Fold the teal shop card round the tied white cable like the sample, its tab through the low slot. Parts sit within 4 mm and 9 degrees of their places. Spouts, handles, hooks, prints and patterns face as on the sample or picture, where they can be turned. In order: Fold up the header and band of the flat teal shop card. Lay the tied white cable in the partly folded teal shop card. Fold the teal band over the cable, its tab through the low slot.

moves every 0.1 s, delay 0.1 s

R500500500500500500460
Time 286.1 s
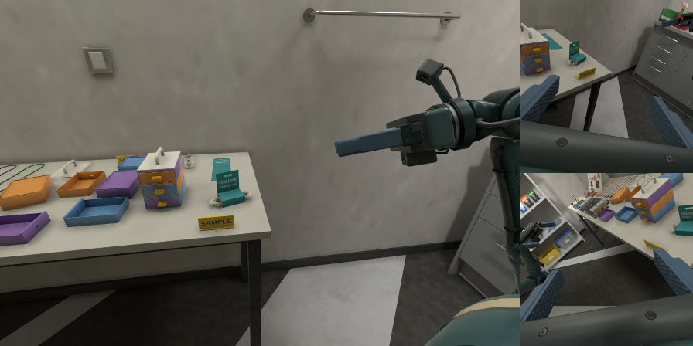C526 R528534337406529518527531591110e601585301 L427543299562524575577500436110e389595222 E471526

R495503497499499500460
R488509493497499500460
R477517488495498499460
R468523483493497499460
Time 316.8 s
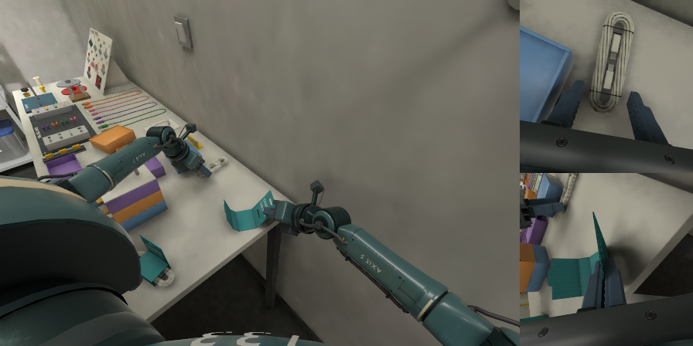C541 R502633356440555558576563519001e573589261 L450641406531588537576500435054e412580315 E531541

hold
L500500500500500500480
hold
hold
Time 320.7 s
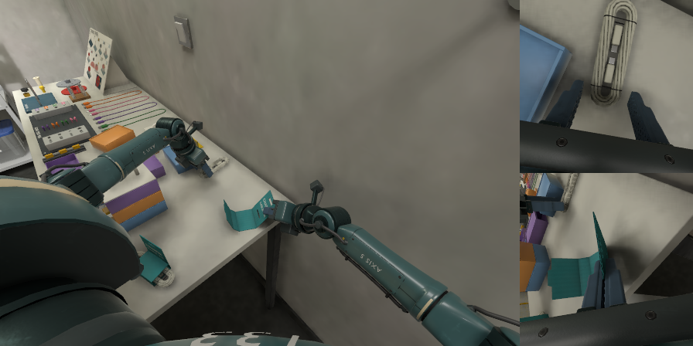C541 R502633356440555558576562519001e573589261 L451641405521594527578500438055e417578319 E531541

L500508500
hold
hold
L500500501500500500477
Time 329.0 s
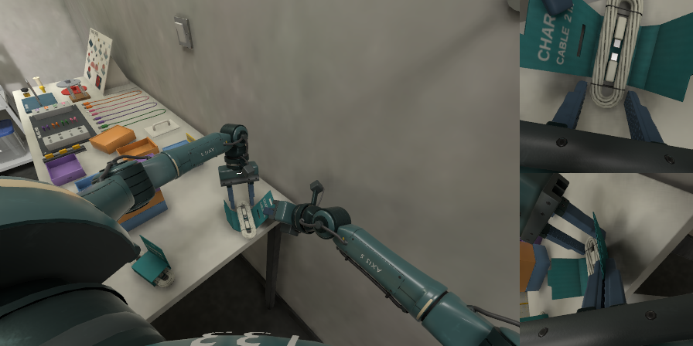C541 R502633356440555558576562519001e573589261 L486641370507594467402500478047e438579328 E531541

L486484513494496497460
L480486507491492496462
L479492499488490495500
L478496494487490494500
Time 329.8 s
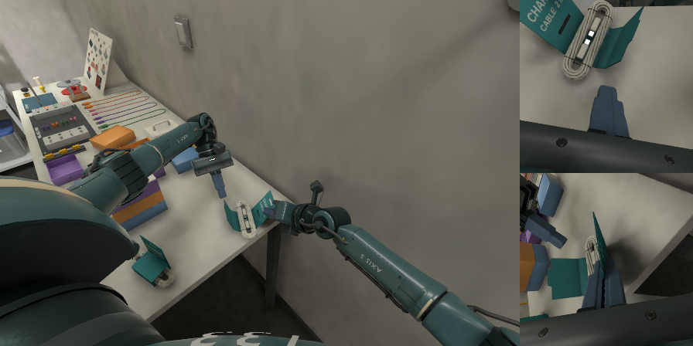C541 R502633356440555558576562519001e573589261 L469634369532576444412502453000e434576329 E531541

L485497484488488495500
L493497478491488496500
L503497473495489497500e463515475
L509497473497491498500
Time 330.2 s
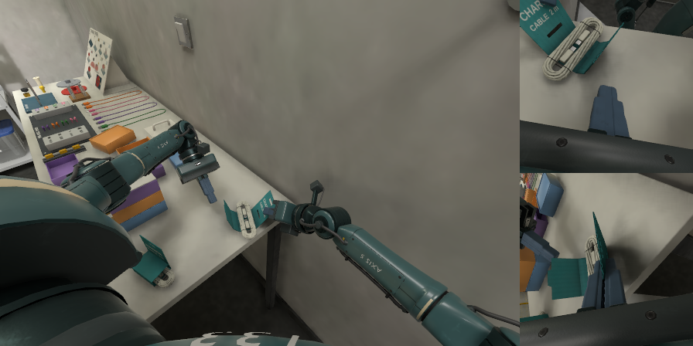C541 R502633356440555558576562519001e573589261 L467633361544569442420500440000e423579322 E531541

L509498479498494499500
L506499488499496499500
L503500495
hold
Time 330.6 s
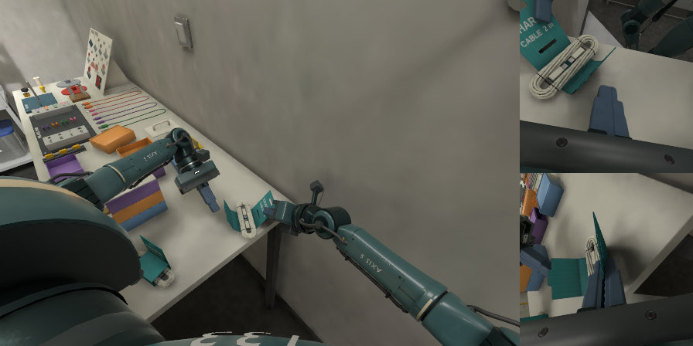C541 R502633356440555558576562519001e573589261 L469632354548567444424501435000e416581317 E531541

hold
L514498499499500500500
L528496497
L532496500
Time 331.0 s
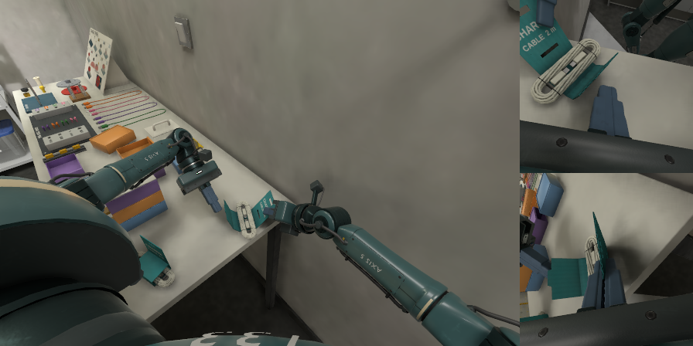C541 R502633356440555558576562519001e573589261 L475631354548567444424500435000e418582318 E531541

L527498504
L523501505
L522503505499500500500
L520505504
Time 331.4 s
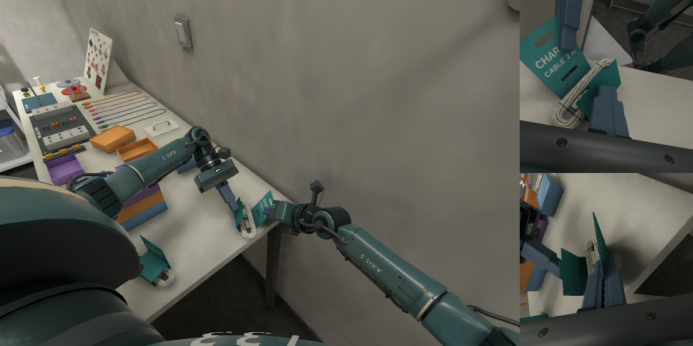C541 R502633356440555558576562519001e573589261 L485631356548567443424500435000e425584321 E531541

L516506504
L511509503
L507511502
R500504499500500497500 L503512501
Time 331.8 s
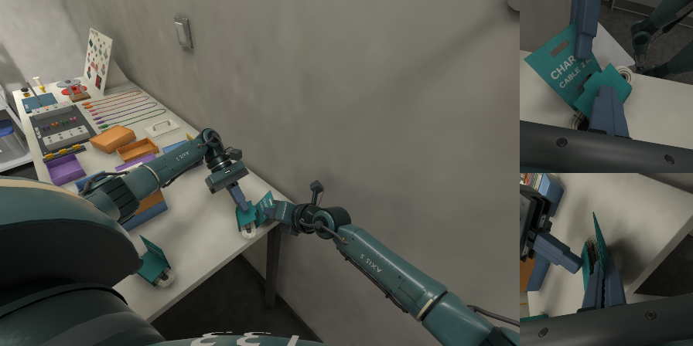C541 R502633356440555558576562519001e573589261 L490635357548566443424499435000e431585322 E531541

R500503499500500496500 L502510500
R498502499501500492500 L501507500
R496501498502500487500
R495501498503500484500
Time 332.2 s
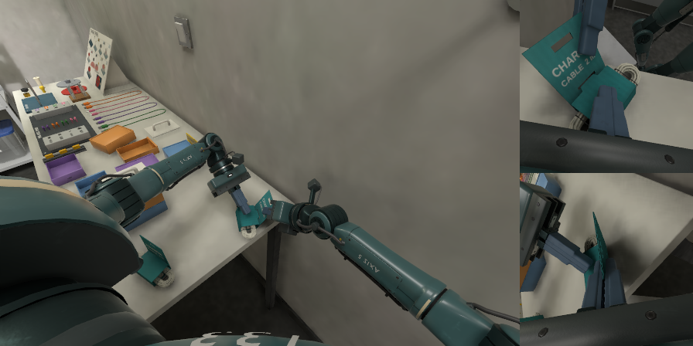C541 R501632356446559560581554521001e573587262 L491637357548566443424500435000e432586322 E531541

R494501498503500483500
R495501499503500484500 L500502500
R495502499503500486500 L500501500
R495502498503500486500 L500500500
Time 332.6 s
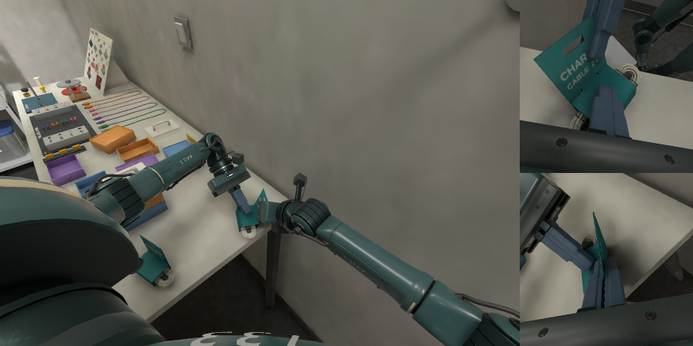C541 R499631355459566563591535523001e570586264 L491637357548566443424500435000e432586322 E531541

R495503498503500485500 L501499501
R494503498503500484500 L501498501
R494503498503500483500
R494503498503500483500 L500497500
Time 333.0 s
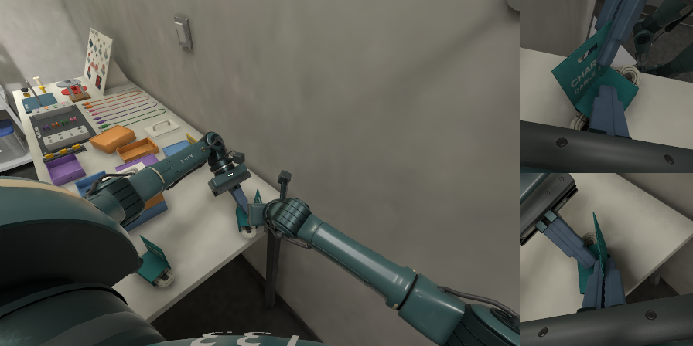C541 R496630355474570567596514524001e565584266 L491636357548567443424499435000e432585322 E531541

R495504498503500485500 L499497500
R497504499502500490500 L499497500
R499504500501500494500e495494505 L499498500
R500504500e499494504 L499498500
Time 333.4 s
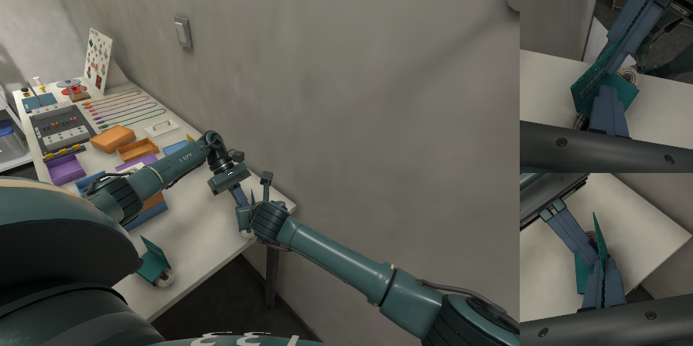C541 R494630354484570569597499524001e561582269 L491635357548567443424500435000e431585322 E531541

hold
R501504500499500499500
hold
hold
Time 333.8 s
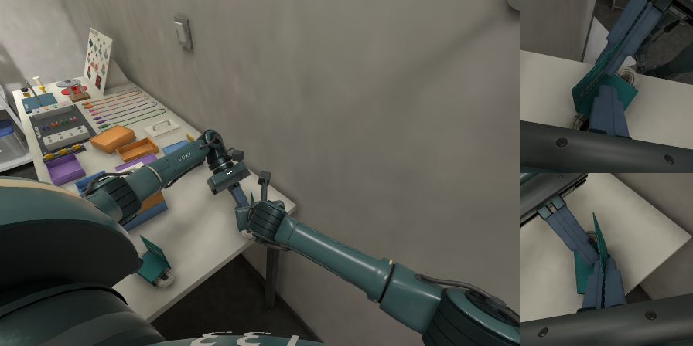C541 R494630354484571569597498524001e561581269 L491634357548567443424500435000e431585322 E531541

R501503500500500499529 L497497504
R501501500 L494491507
L490483512
R500497499 L487478515500500500530
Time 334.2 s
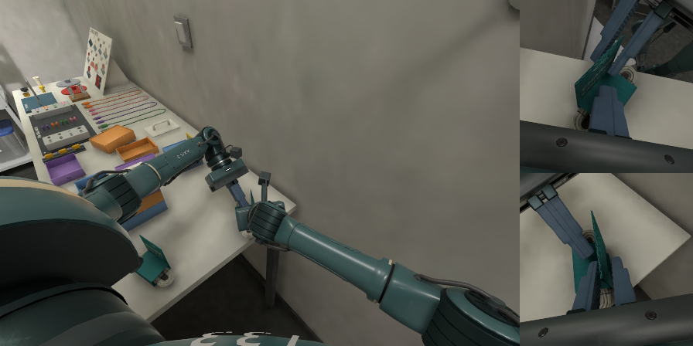C541 R494630354485571569597497524024e561581269 L488631359548566443424499435000e431583323 E531541

R501494494 L486476517
R503488488 L486477517
R504480481 L487480514
R505475476 L490484511
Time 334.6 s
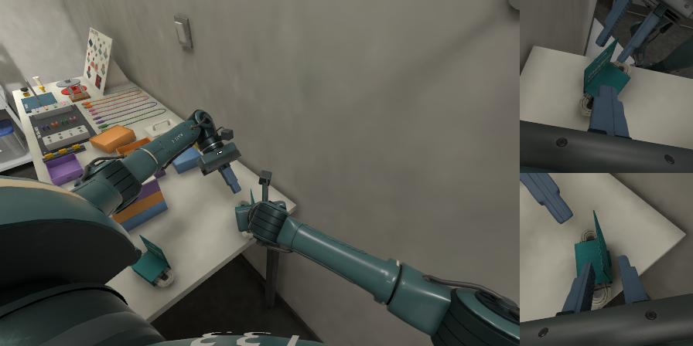C541 R495626349485571569597497524030e565580268 L483622366548566443424499435004e431577327 E531541

R505475476 L493488508
R505478479 L495492506e500491505
R503484484 Le498493503
R502490490 L499499501
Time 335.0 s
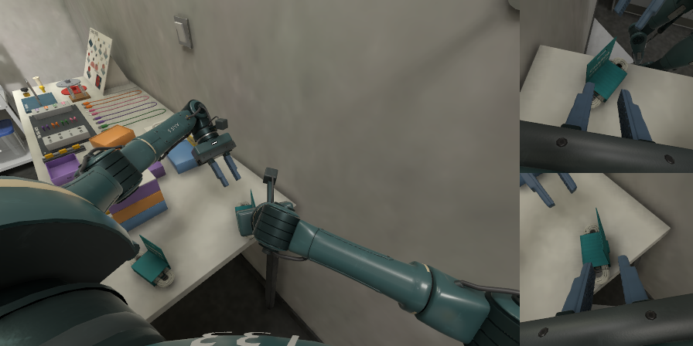C541 R497616340485571569597497524030e572579267 L480618369548567443424499435030e431574329 E531541

R501495495
hold
hold
hold
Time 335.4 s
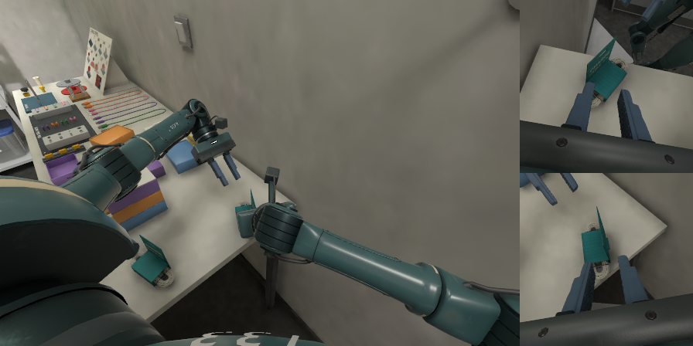C541 R498615339485571569597497524030e573579267 L480618369548567443424499435030e431574329 E531541

hold
hold
hold
hold
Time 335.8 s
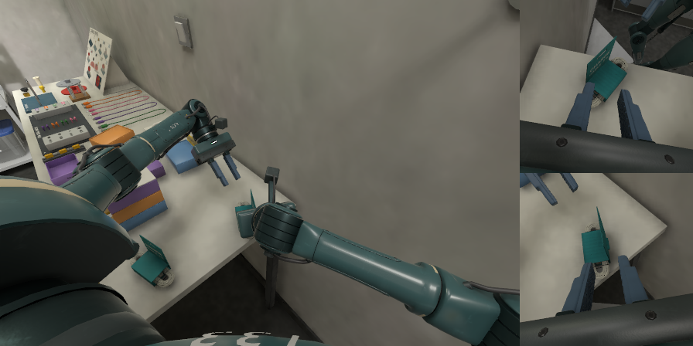C541 R498615339485571569597497524030e573579267 L480618369548567443424499435030e431574329 E531541

hold
hold
hold
hold
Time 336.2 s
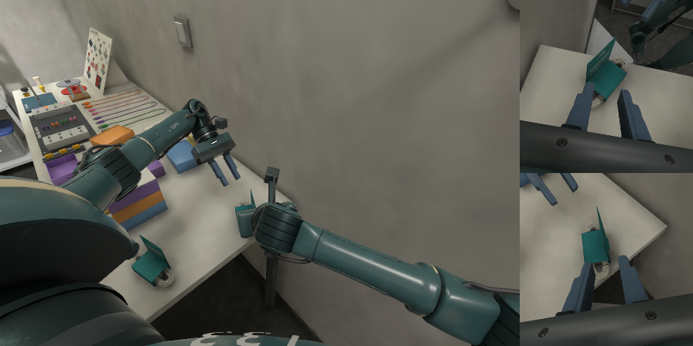C541 R498615339485571569597497524030e573579267 L480618369548567443424499435030e431574329 E531541

done
